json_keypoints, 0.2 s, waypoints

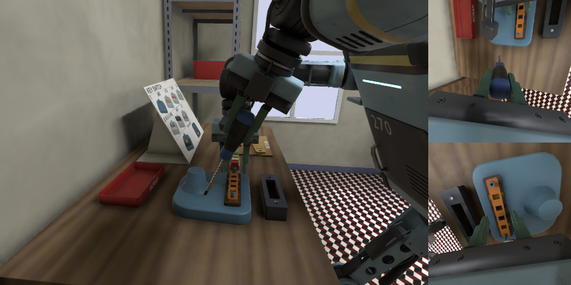R 488 34 100, -1 0 -100, 100 0 -1, 42. L 483 199 241, 38 -18 -91, -89 20 -41, 29. Base. Camera 487 644 364, 8 -95 -31, -100 -9 2
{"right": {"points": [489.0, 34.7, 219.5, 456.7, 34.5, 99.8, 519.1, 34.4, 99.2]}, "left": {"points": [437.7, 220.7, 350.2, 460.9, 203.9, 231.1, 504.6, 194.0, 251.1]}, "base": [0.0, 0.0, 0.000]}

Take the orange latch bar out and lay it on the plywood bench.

{"right": {"points": [487.5, 27.5, 201.5, 455.1, 27.4, 81.8, 517.6, 27.3, 81.2]}, "left": {"points": [437.7, 220.4, 350.4, 473.9, 200.8, 237.3, 491.7, 196.7, 245.4]}, "base": [0.1, 0.1, 0.000]}
